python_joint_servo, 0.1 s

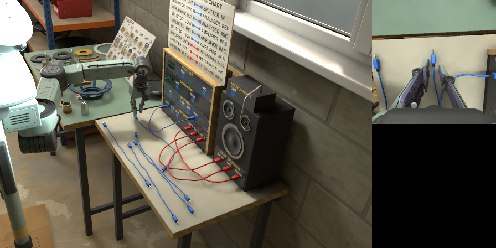R joints -72 95 86 89 -83 -96 -102, 725 310 58, 1 21 -98, 100 -7 0, 21. Torso joints 618. Base. Camera 69 -1115 954, 47 71 -52, 86 -51 7
arm.servo_j([-1.264, 1.666, 1.509, 1.559, -1.457, -1.680, -1.786])
arm.gripper.move(0.021)
torso.move(0.618)
base.move(0.000, 0.000, 0.000)

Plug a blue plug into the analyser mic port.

arm.servo_j([-1.271, 1.660, 1.512, 1.559, -1.447, -1.678, -1.818])
